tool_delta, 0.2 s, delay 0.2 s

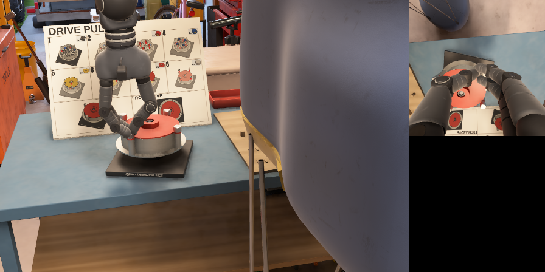R -169 414 960, 1 100 1, -100 1 -6, 0, tips 0 -8 175, 15 6 177, -15 11 178. Camera 534, -1 42 91, 100 2 0

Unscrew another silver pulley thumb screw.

R499497501500500406500t500506497i500495498m500493498
